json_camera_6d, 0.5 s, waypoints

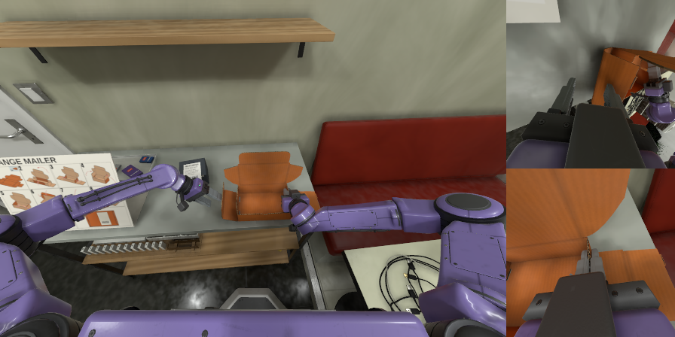R 148 103 728, -8 -27 96, 100 -8 7, 6. L -160 129 684, 61 50 62, 79 -42 -44, 56. Base. Camera 663, 0 -65 -76
{"right": {"position": [0.148, 0.103, 0.728], "rotation": [-0.054, -0.959, -0.278, 0.995, -0.075, 0.066], "gripper": 0.006}, "left": {"position": [-0.160, 0.129, 0.684], "rotation": [-0.040, -0.760, 0.649, 0.791, -0.421, -0.444], "gripper": 0.056}, "base": [0.000, 0.000, 0.000]}

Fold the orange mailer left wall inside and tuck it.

{"right": {"position": [0.147, 0.104, 0.731], "rotation": [-0.062, -0.955, -0.291, 0.994, -0.084, 0.066], "gripper": 0.000}, "left": {"position": [-0.136, 0.122, 0.678], "rotation": [-0.041, -0.761, 0.648, 0.789, -0.423, -0.446], "gripper": 0.056}, "base": [0.001, 0.000, 0.000]}
